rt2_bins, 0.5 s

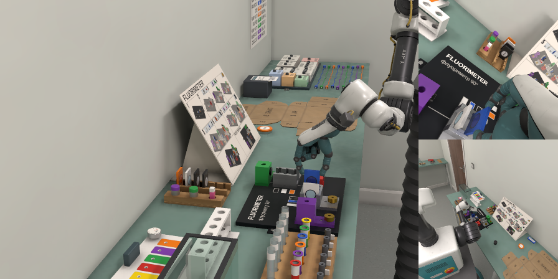R 490 -337 92, 0 1 -100, 17 -98 -1, 22, tips 16 21 124, 15 71 125, 7 45 63, -10 43 56, -22 42 51. Base. Camera 1820 38 670, -84 -42 -34, -44 90 -3

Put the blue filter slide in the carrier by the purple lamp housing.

0 128 128 109 128 128 128 238 128 128 128 128 128 128 128 128 128 128 128 128 128 128 128 128 128 128
